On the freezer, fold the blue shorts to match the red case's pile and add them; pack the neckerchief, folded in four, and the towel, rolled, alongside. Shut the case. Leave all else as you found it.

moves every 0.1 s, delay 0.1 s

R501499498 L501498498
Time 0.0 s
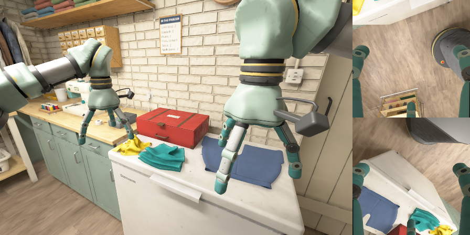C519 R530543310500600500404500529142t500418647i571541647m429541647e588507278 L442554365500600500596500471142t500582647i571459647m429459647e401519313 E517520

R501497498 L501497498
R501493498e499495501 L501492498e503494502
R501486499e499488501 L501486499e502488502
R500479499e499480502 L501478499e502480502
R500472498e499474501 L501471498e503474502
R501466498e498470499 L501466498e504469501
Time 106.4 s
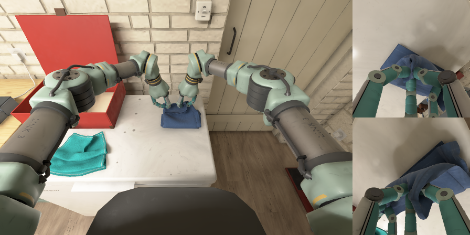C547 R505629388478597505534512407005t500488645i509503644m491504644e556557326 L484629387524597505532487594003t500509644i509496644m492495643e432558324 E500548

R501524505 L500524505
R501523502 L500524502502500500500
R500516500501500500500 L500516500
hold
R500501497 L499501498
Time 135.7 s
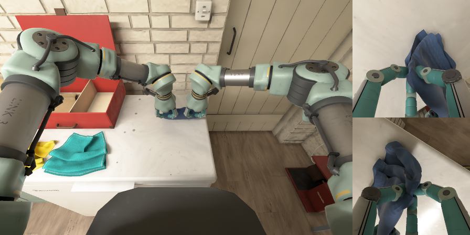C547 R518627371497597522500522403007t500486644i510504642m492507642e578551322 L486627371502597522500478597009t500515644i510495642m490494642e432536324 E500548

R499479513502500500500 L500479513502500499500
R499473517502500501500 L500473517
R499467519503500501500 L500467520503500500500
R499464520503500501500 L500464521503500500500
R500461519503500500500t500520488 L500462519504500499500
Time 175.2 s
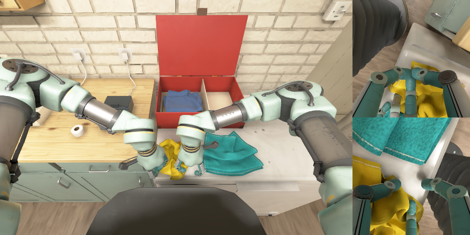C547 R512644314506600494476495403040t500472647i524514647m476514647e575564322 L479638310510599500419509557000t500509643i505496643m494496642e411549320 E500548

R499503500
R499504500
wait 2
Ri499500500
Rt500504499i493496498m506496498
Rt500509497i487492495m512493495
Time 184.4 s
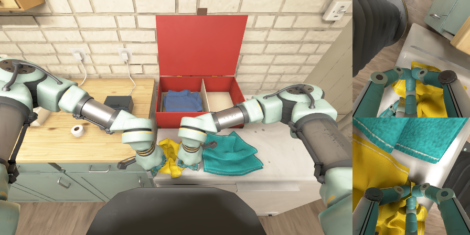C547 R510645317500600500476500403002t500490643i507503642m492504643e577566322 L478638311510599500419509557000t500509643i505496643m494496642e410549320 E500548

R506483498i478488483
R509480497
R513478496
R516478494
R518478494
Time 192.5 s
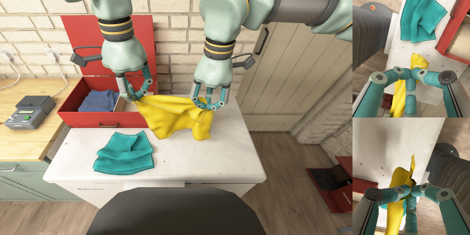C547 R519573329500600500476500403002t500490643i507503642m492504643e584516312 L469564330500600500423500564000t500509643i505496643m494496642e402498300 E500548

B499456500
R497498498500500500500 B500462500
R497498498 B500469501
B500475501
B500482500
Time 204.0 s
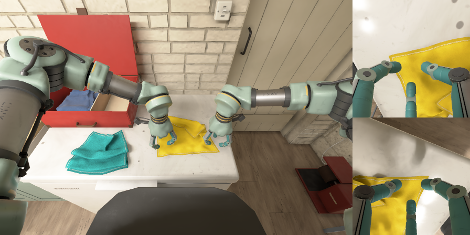C547 R540638341500600500483500402039t500473647i524514647m476514647e600555313 L482636338500600500466499594038t500527646i523486647m477486647e424540323 E500548

R500513493 L500518488
R500512496 L500514493
R500510498 L499511496
R499508499 L499508498
R499505499 L499505499
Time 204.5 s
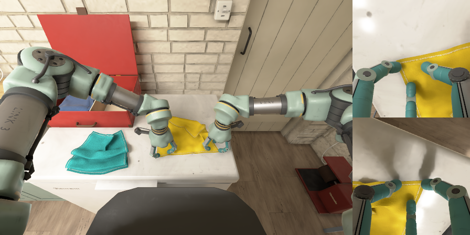C547 R540644339500600500483500402039t500473647i524514647m476514647e600560312 L482644333499600500466500594038t500527646i523486647m477486647e425545324 E500548

L499503499
Lm499500500
hold
Ri499501500
Rt500499500 Lm499500501
hold
R500500499i500501501 L499499499
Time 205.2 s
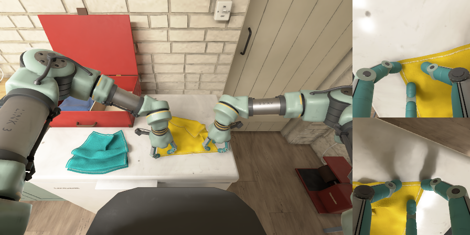C547 R539645339500600500483500402037t500473646i523513646m477513646e600560313 L482645334500600500466500594037t500527646i523486646m477487646e425546325 E500548

R500497499 L499496500
R497496500 L499496502i501500500
R494497500 L499497504i501500500
R493500500 L499500503
R495504499i500499500 L499503500
L499504499
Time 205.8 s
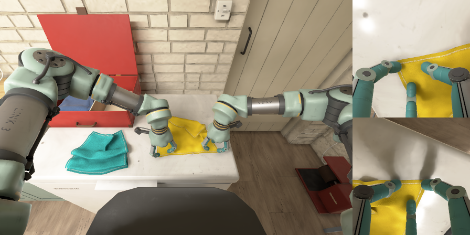C547 R538644339500600500483500402039t500473646i523514647m476514647e599560313 L482644334500600500466500594039t500527646i524486647m476487647e425546324 E500548

R499504499
Rm499501500 Lm500499500
hold
Rt500501500 Li499500500
R500503499 Lt500498500i498501500m502500500
Rt500506498i493496497m507496497 Lt500494498i492505497m508504497
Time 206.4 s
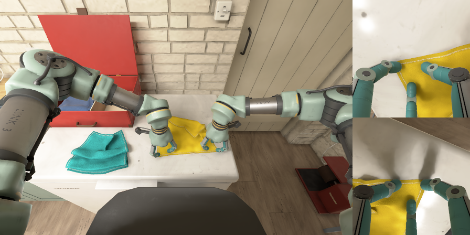C547 R538645340500600500482500402037t500473646i523513646m477513646e598560314 L482645335500600500466500594038t500527646i524487646m476487646e425546325 E500548

Rt500511496i485491494m515491494 Lt500487495i483509493m517509493
Rt500515494i481489491m519489491 Lt500483493i479512489m521512489
Rt500510496i486492493m513492494 Lt500489496i486508493m514508493
Rt500491504i511506505m489506505 Lt500497500i497502500m504502500
Rt500487506 Lt500501502i502499503m499499503
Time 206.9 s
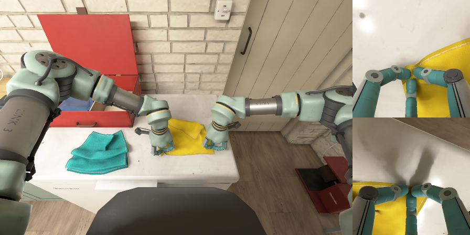C547 R538646339500600500483500402003t500487641i506504639m493504639e598561313 L482646334500600500466500594005t500513641i508496639m492496639e425547324 E500548

Rt500487506 Lt500502502i504498503m497498503
Rt500489504m492505503 Lt500502502i504497503m496498503
Rt500491504i505503502m494504503 Lt500502502m496498503
Rt500491503 Lt500503502i503498502m496498502
R500499499500500500500t500491503i504503502m495504503 Lt500503502
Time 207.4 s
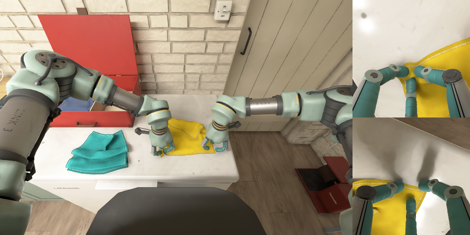C547 R538645339500600500483500402030t500477646i521512646m480511646e598561314 L482645335500600500466500594012t500514644i512493644m488493644e425547324 E500548

R500500499m495504502 Lt500502501m498499501
hold
Lt500502501
hold
Ri501501500 Li501499501
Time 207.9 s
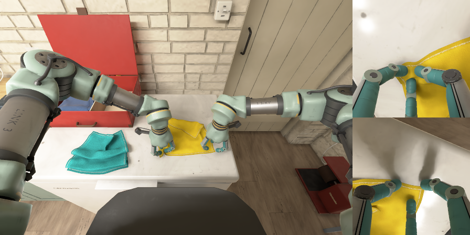C547 R538644339500600501483501402037t500473647i523513647m477513647e598560313 L482645335500600500466500594014t500515644i513492644m487493644e425547324 E500548

Rt500497501 Lt500503502i502499502m498499502
R500499499t500495501i503502500m496503501
R500495499t500495500i502501499 L499502499t500504502i503499502m497498502
R500492499t500496500i500500499m496504500 L499503499t500501500i500500501m500500501
R500489499t500500499m498502500 Lt500497499i496503498m504503498
R498489499t500504499i499499500m502499499 Lt500492497i489506495m510506495
R496492500t500504499m503498499 Lt500486493i483510489m517510489
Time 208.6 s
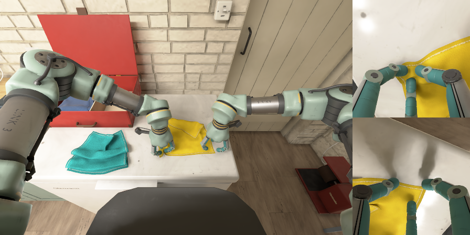C547 R538643339500600500483500402044t500469647i524514646m474516647e599559313 L482645335500600500466500594013t500516645i513493645m488493645e425547324 E500548

R493495500 Lt500481489i477513482m523513482
R490498500t500502500m502498500 Li476514482m523513483
R488499499 Lt500482490i476514481m522513483
R488501499m500499500
R490502499 Lt500482489i475514480m522513481
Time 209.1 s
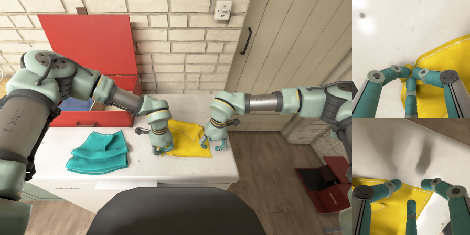C547 R535641339500600500483500402038t500473647i524514646m477514647e597558314 L482645335500600500466499594003t500510643i509495643m494496642e425547324 E500548

R494505499
R497507499
R499509499
R500509499
R500508499
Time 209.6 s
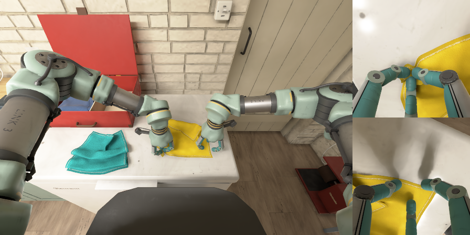C547 R533644339500600500483500402038t500473647i523514646m476513647e594560315 L482645335500600500466499594003t500510643i509494643m494496642e425547324 E500548

R500505499
R500505499499500499500
Rt500499500
hold
hold
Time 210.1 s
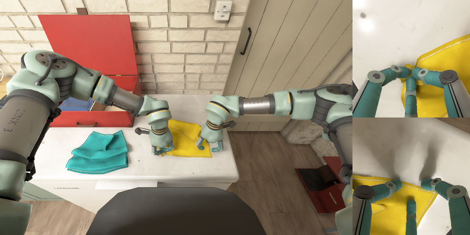C547 R533645340500600500483500402038t500474646i524514646m477513646e594561316 L482645335500600501466499594003t500510643i509494643m494496642e425547325 E500548

Rm499500501
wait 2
R500501498t500498501
R500497498500500500500m499500502
R500493498i499500501
R500490498
R498489496t500501500m499501500
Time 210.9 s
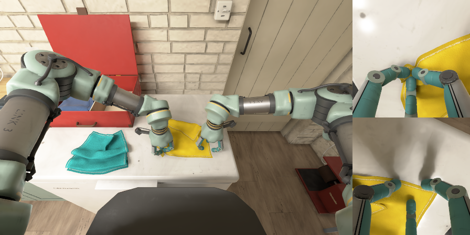C547 R533644339500600500483500402039t500472647i524514647m476513648e594561316 L482645335500600500466500594003t500510643i509494643m494496642e425547324 E500548

R496491493t500501500m500500499 L499501498500500499500
R492494488i500500499
R489496484
R489498485
R491500487
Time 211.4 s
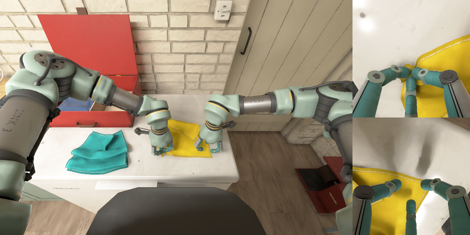C547 R530641336500600500483500402038t500473647i523513646m476513647e594559316 L482645335500600500466500594003t500510643i509494643m494496642e425547324 E500548

R494503492
R497506496
R499509498
R500509499
R500508499
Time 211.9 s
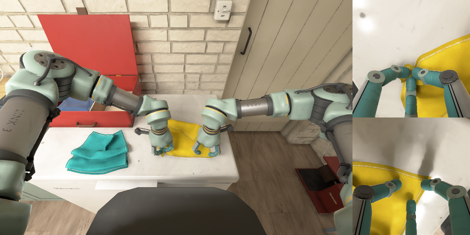C547 R528644333500600500483500402038t500473647i523514646m476513647e592561316 L482645335500600500466500594003t500510643i509494643m494496642e425547324 E500548

R500506499
R500505499
hold
hold
R499505498t500501500i499499501m501499501
Rt500506498i493496498m507496498
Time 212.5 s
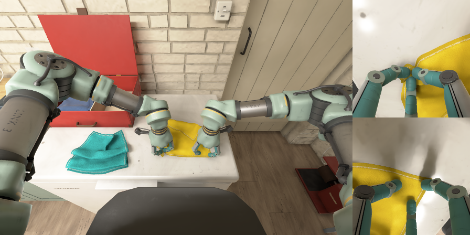C547 R528645334500600500483500402037t500474646i523514646m477514646e592562317 L482645335500600500466500594003t500510643i509494643m494496642e425547325 E500548

R498505498t500515494i482489492m518489492
Rt500524489i472484483m528484483
R498503499t500522489i474485482m526485482 L500501499
R498500499t500515493i483490489m519489488
R498499499t500513494i485491490m517490489
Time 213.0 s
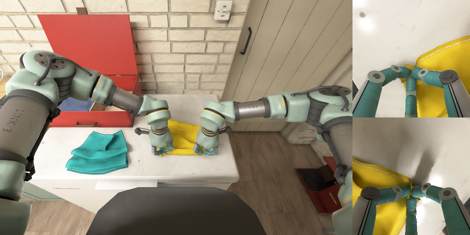C547 R528646333500600500483500402003t500489640i507504639m492505640e592563316 L482645335500600500466500594003t500510643i509494643m494496642e425547324 E500548

R498499498i484491490m518490489
R498500499t500515492i483490488m519489487
R498500499i482490487m520488486
R498501499t500516491i481489486m520488485
R497501499t500517491m521488485
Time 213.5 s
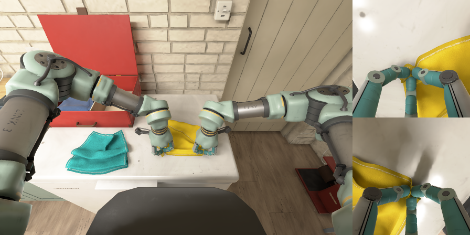C547 R527646334500600500483500402003t500490642i507504641m492505641e591563317 L482645335500600500466500594003t500510643i509494643m494496642e425547324 E500548

Ri480489485
R497501499i480488485m521487484
Rt500517490
R498501499
R498501498i479487484m522486483 Lm522513482
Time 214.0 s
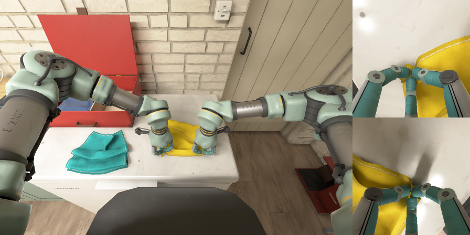C547 R526646334500600500483500402002t500490642i507505641m492506642e590563317 L482645335500600500466500594003t500510643i509494643m494496642e425547324 E500548

R497501498
hold
R497501499
hold
hold
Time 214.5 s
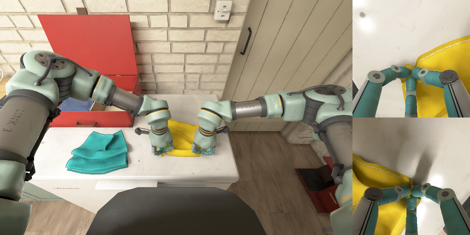C547 R525646334500600500482500402002t500490643i507504641m492505642e589563318 L482645335500600500466500594003t500510643i509494643m494496642e425547324 E500548

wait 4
R499497499 L499497499
R499493500 L499493500
R499488501t500518489 L499488501
R499483503 L499484502
R500479504 L500479504
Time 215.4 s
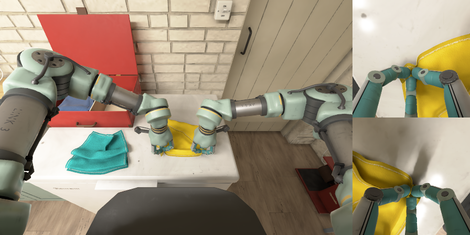C547 R525644334500600500483500402002t500490643i507504641m492505642e589562317 L482643335500600500466500594002t500510643i509495643m494496642e424546324 E500548

R500476506 L500477506
R500476507 L500476508
R500478508 L500478507
R500484506 L500484505
hold
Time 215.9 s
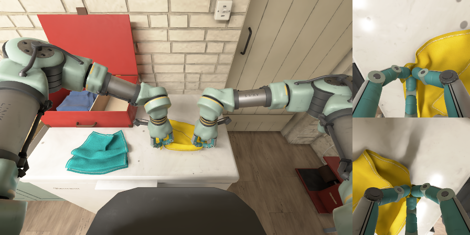C547 R525635337500600500483500402002t500490643i507504641m492505642e590557318 L482635338500600500466500594002t500510643i509495643m494496642e423540323 E500548

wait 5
L499498498
hold
hold
L499499499
hold
hold
R499492501 L499493501
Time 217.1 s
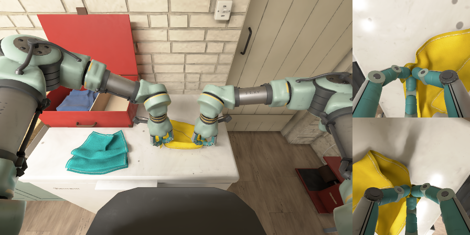C547 R525634337500600500483500402002t500490643i507504641m492505642e590555318 L482633338500600500466500594002t500510643i509495643m494496642e423539323 E500548

R498484504 L498485503
R498474508 L497474506
R498467509 L496466507
R497460509 L495460507
R497456508 L495456506
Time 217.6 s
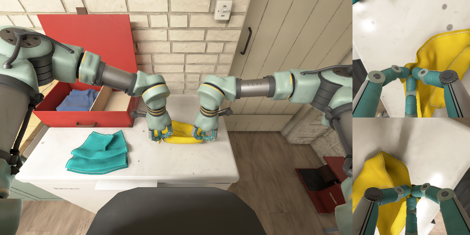C547 R525626340500600500483500402002t500490643i507504641m492505642e589551318 L481625340500600500466500594002t500510643i509495643m494496642e422534322 E500548

R497454506 L496454503
R498454503 L496454501
R498454500 L497454499
R498454498 L497454497
R498454494 L497454494e498470488
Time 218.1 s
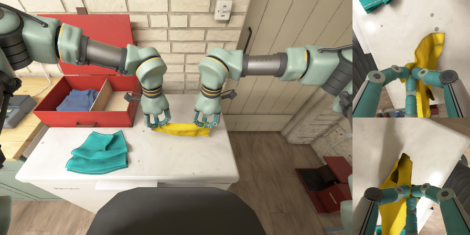C547 R524607342500600500483500402002t500490643i507504641m492505642e589539318 L480607342500600500466500594002t500510643i508495643m494496642e419523318 E500548

R498454491 L497455490e497471487
R498454487 L497455487
R499455484 L497455484
R499457482 L498457482
R499460482 L498460481
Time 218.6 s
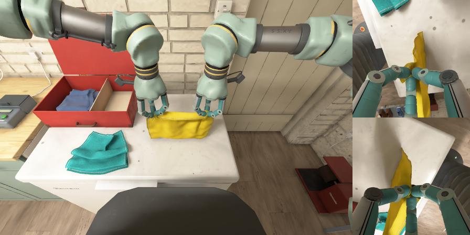C547 R523589338500600500483500402002t500490643i507504641m492505642e589528315 L479589338501600500466500594002t500510643i508495643m494496642e416511312 E500548

R499467483e500477492 L499467482
R500474486 L499474486
R500484490 L499484491
hold
R500496497
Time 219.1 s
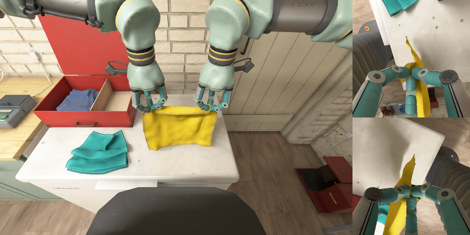C547 R523578333500600500483500402002t500490643i507504641m492505642e590519312 L478578333501600500466500594002t500510643i508495643m494496642e414503307 E500548

hold
hold
hold
hold
hold
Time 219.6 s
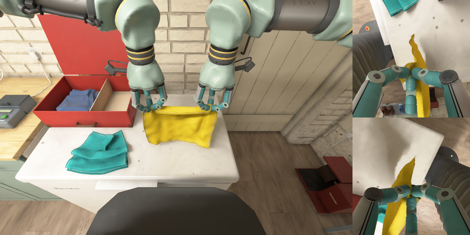C547 R523577333500600500483500402002t500490643i507504641m492505642e590518312 L478577332500600500466500594002t500510643i508495643m494496642e414503307 E500548

hold
R499499499
hold
hold
hold
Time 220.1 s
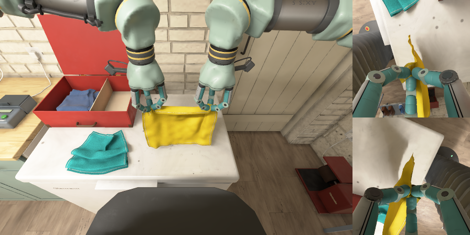C547 R523577333500600500483500402002t500490643i507504641m492505642e590518312 L478577333500600500466500594002t500510643i508495643m494496642e414503307 E500548

hold
hold
hold
hold
hold
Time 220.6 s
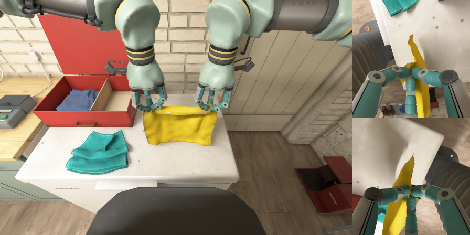C547 R523577333500600500483500402002t500490643i507504641m492505642e590518312 L478577333500600500466500594002t500510643i508495643m494496642e414503307 E500548

hold
hold
hold
R500499497 L500499497
R500499491 L500499491
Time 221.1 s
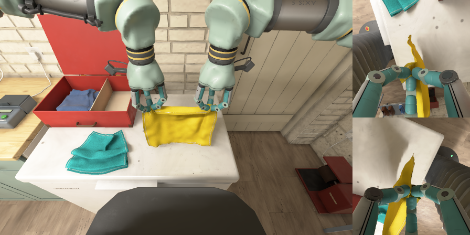C547 R523577333500600500483500402002t500490643i507504641m492505642e590518312 L478577333500600500466500594002t500510643i508495643m494496642e414503307 E500548

R500499484 L500500483
R500501474 L499501474
R500503468 L499504468
R500508465 L499508465
R500512466 L500512466
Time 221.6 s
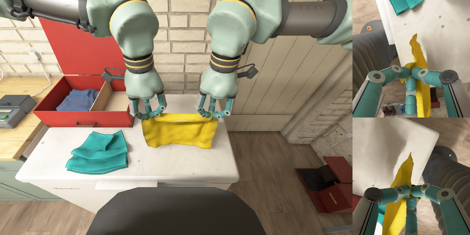C547 R523578325500600500483500402002t500490643i507504641m492505642e591519311 L478579324500600500466500594002t500510643i508495643m494496642e413502306 E500548

R500516470 L500515470
R500518475 L500518476
R500522482 L499522482
R499525488 L499526488
R500528494 L499528493
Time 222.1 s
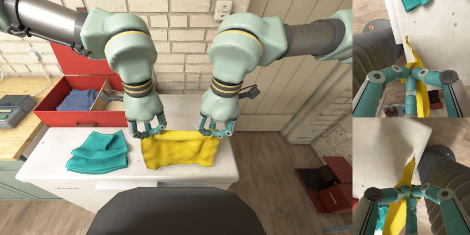C547 R523586314500600500483500402002t500490643i507504641m492505642e592523312 L478586314500600500466500594002t500510643i508495643m494496642e412504307 E500548

R500527499 L500528499
R500525509 L500525509
R500522518 L500522518e506513509
R500519527 L500519527e506513509
R500517531 L500517531
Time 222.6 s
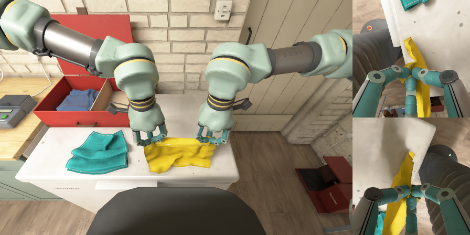C547 R523597317500600500483500402002t500490643i507504641m492505642e592530315 L478597317500600500466500594002t500510643i508495643m494496642e413511311 E500548

R500517532 L500517532
R500517530 L499517530
R500518528 L500518528
R500518527 L500518527
R501518527 L500518527
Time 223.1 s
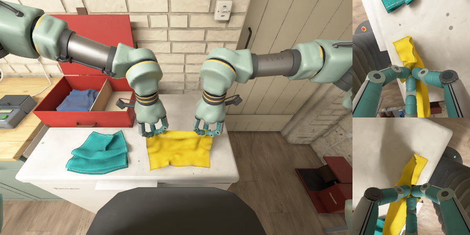C547 R523605330500600500483500402002t500490643i507504641m492505642e591535316 L478605330500600500466500594002t500510643i508495643m494496642e415517315 E500548

R501518527 L500518527
R501519527 L500519527
R500519526 L500519526
R500520526 L499520526
R500520525 L500520525
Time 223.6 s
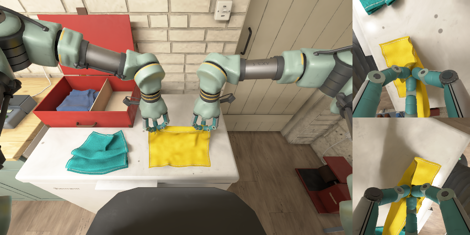C547 R523613342500600500483500402002t500490643i507504641m492505642e588540318 L478613341500600500466500594002t500510643i508495643m494496642e418524318 E500548

R500520523 L500519524
R500518521 L500518522
R500515518 L500515518
R500512513 L500512513
R500507508 L500507507
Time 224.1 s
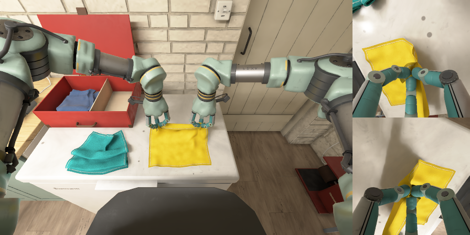C547 R523621351500600500483500402002t500490643i507504641m492505642e584546320 L478621351500600500466500594002t500510643i508495643m494496642e421531321 E500548

hold
L499500500
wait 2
R500500496 L500500496
R500501492 L500502492
R501504487 L501504487
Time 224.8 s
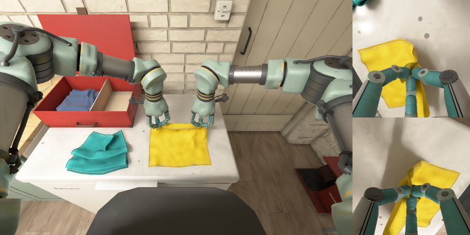C547 R523623353500600500483500402002t500490643i507504641m492505642e584547321 L478623353500600500466500594002t500510643i508495643m494496642e422533322 E500548

R501506484 L501506483
R501508481 L501508480
R501509479 L501509478
R501510479 L500510477
R500511479 L500511477
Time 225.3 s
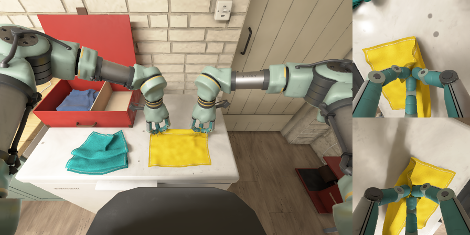C547 R523626347500600500483500402002t500490643i507504641m492505642e586549320 L479626346500600500466500594002t500510643i508495643m494496642e421534321 E500548

R500511479 L500512478
R500512479 L500512478
R500512480 L499512478
R500512480 L499513478
R500512480 L499513479e501507501
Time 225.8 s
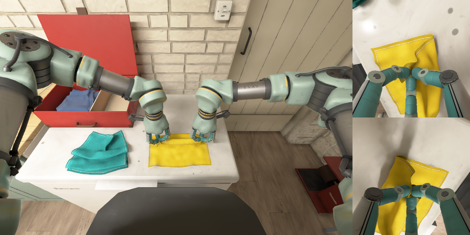C547 R523631339500600500483500402002t500490643i507504641m492505642e588553319 L479631338500600500466500594002t500510643i508495643m494496642e420536322 E500548

R500512480 L500513479
R500513479 L500513478
R500513478 L500512476
R499513478 L499512475
R499513478 L499512476
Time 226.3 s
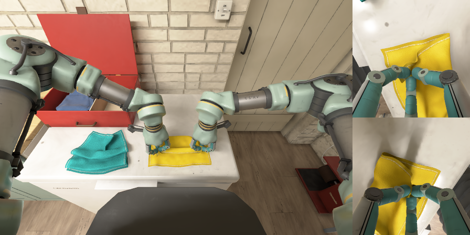C547 R523636331500600500483500402002t500490643i507504641m492505642e589557318 L479636329500600500466500594002t500510643i508495643m494496642e420539322 E500548

R499513483 L500512481
R500513489 L500513488
R500512496 L500513495
R500511500 L499511500
R500507501 L499508501
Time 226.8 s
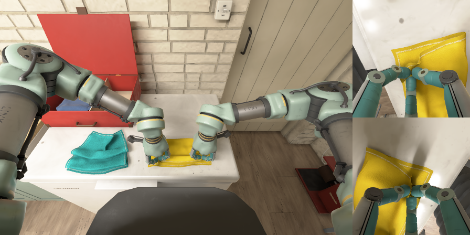C547 R523642325500600500483500402002t500490643i507504641m492505642e590561318 L479642323500600500466500594002t500510643i508495643m494496642e421543323 E500548

hold
hold
hold
hold
R500499497 L500499496
R501499495t500518489 L499499494i476514481
